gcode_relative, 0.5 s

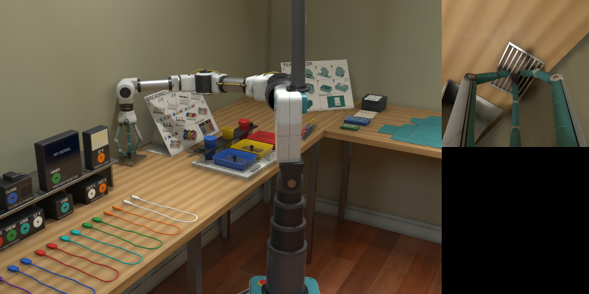R 700 -329 888, 0 0 -100, 93 -36 0, 32, tips 0 -23 199, 19 11 200, -19 11 200. Base. Camera 202 1965 1794, 3 -93 -35, -100 -4 0

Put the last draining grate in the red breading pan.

G91 G1 X0.0 Y0.0 Z0.0 A0.0 B0.0 C0.0 S12.8
M100 (thumb) 0.0 9.0 -1.7
M100 (index) -9.3 -5.5 -1.9
M100 (middle) 9.9 -6.1 -2.0
